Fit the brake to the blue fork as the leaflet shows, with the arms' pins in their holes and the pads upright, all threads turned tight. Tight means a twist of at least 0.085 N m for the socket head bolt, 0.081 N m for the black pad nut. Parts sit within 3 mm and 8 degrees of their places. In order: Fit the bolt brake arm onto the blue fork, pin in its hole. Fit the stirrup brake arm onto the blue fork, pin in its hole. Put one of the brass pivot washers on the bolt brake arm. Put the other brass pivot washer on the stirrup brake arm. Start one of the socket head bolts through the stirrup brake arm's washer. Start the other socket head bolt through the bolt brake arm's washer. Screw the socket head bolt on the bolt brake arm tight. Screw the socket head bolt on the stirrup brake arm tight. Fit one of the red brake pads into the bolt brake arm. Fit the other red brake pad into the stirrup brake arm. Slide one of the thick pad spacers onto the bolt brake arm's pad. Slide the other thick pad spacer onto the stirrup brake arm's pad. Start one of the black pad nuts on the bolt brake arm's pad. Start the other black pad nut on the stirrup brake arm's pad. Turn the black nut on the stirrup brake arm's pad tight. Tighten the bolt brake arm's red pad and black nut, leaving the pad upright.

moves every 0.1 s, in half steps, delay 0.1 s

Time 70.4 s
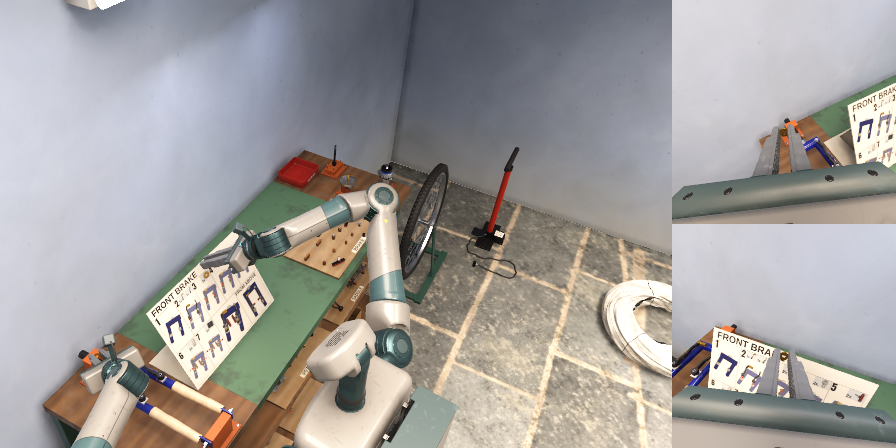C541 R417813554420556520523499597014e549771587 L366814468444556562574499567014e403773347

B492531527
B496516514
hold
hold
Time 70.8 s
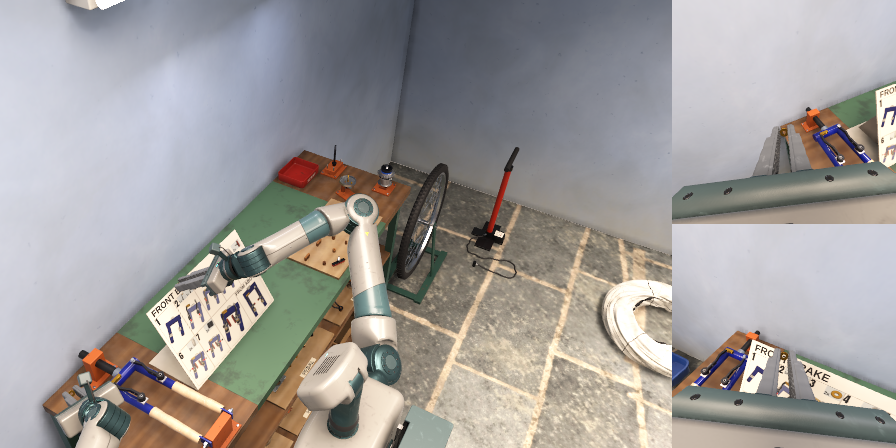C541 R406813535418556515517499599014e533772574 L361814446441556558569499572014e406772324

hold
hold
hold
hold
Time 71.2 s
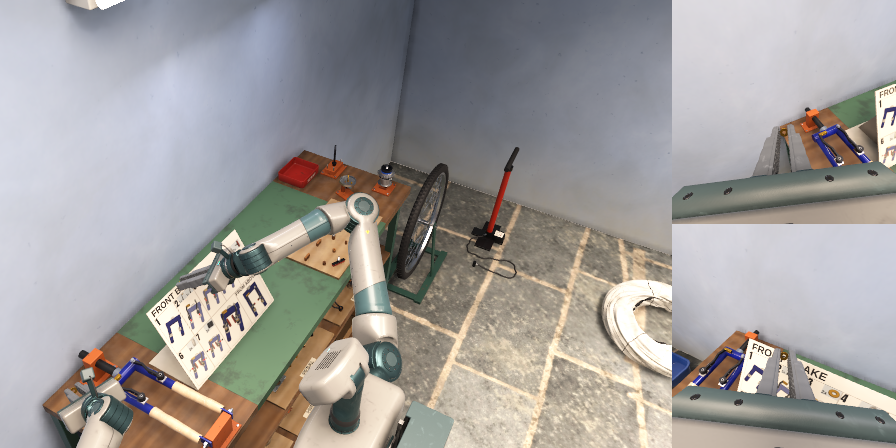C541 R407814537418556514517500599014e532772574 L361814447440556557569500572014e406773324

hold
hold
hold
hold
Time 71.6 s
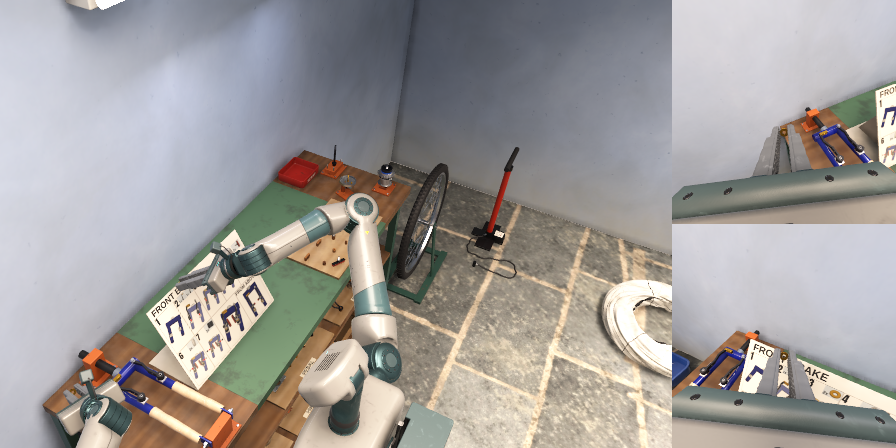C541 R406814536418556514517500599014e532772574 L361814447440556558569500572014e406773323

hold
R497504482505488491500
R491510466512474483500
R486518443519456470500
R482524430524442461500
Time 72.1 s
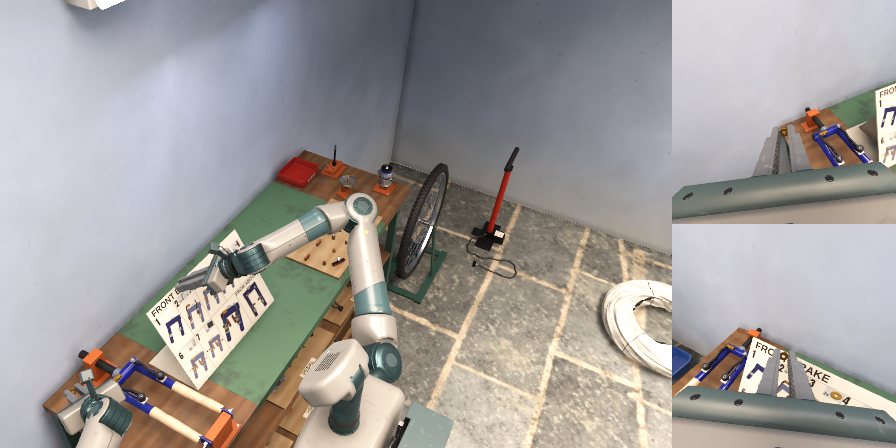C541 R406815534420559511511497599014e531771573 L361814447440556558569500572014e406773323

R480528421528436456500
R481528419528432454500
R483528418528432454500
R484528420527430454500
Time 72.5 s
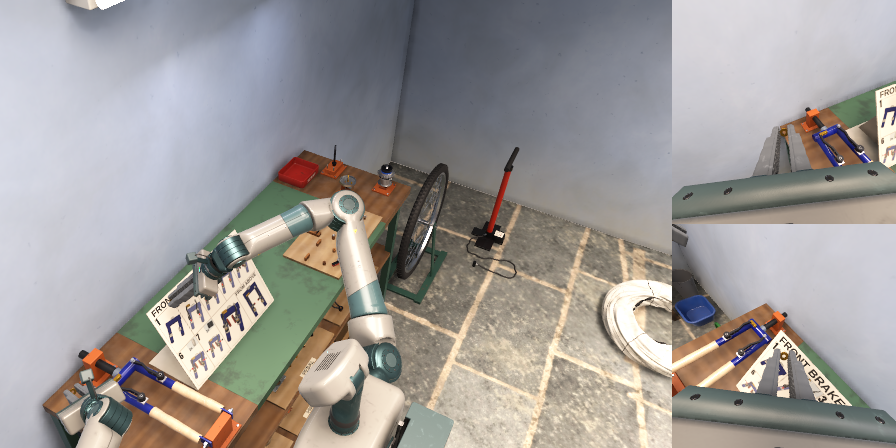C541 R402819522436577496474483595014e519765568 L361814447440556557569500572014e406773323

R484526420527432454500
R485528425528432454500e367492422
R485532425528432454500e363496408
R486538429530432455500
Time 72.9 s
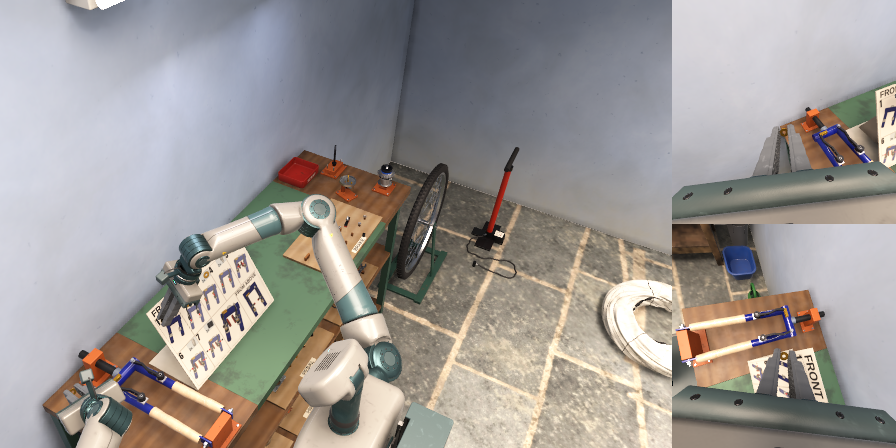C541 R399824509463592488434483573014e498763558 L361814447440556557569500572014e406773323

R489554434527436458500
R490568445524444463500
R493586462516460474500
R496596480511476484500
